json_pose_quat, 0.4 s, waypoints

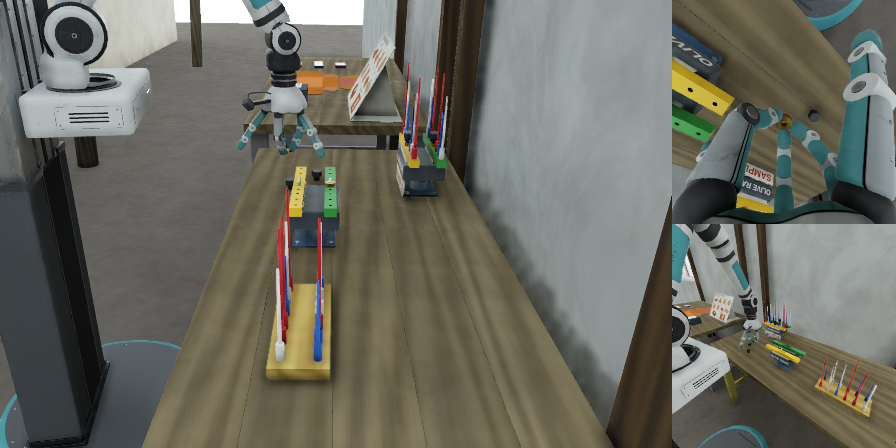R 479 73 146, 0 1 -100, 42 91 1, 16, tips 0 -17 147, 101 -33 139, 10 13 147, -9 12 146, -98 -32 140. Base. Camera 361 -1269 561, 16 89 -42, 98 -17 2
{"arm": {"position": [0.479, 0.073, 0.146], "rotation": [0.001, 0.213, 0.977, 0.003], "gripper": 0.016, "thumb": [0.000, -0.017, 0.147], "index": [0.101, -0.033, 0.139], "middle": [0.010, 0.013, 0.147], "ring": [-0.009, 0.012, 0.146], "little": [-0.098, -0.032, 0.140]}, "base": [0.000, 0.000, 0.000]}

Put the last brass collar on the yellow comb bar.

{"arm": {"position": [0.487, -0.086, 0.182], "rotation": [0.001, 0.213, 0.977, 0.000], "gripper": 0.002, "thumb": [0.000, -0.012, 0.145], "middle": [0.008, 0.010, 0.145], "ring": [-0.008, 0.010, 0.145], "little": [-0.098, -0.032, 0.141]}}
